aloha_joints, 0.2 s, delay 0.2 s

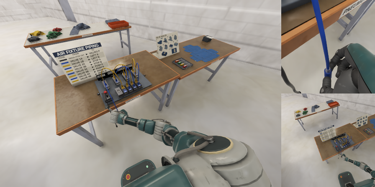R joints 27 10 -57 71 -3 -77 120, 539 -7 777, 15 29 -94, 50 -85 -18, 2, tips 18 34 106, 19 58 109, 7 43 66, -9 40 60, -20 37 56. Torso joints 846. Base. Head -23 50. Camera 124 -32 1562, 59 -25 -77, -39 -92 0
[0.476, 0.167, -0.997, 1.231, -0.045, -1.335, 2.093, 0.02, 0.018, 0.034, 0.106, 0.019, 0.058, 0.109, 0.007, 0.043, 0.066, -0.009, 0.040, 0.060, -0.020, 0.037, 0.056, 0.846, 0.000, 0.000, 0.000, -0.398, 0.881]

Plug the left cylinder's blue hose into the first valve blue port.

[0.489, 0.247, -0.949, 1.545, -0.047, -1.594, 2.089, 0.00, 0.020, 0.057, 0.091, 0.024, 0.034, 0.090, 0.007, 0.043, 0.066, -0.010, 0.040, 0.060, -0.019, 0.037, 0.056, 0.847, 0.000, 0.000, 0.000, -0.397, 0.878]
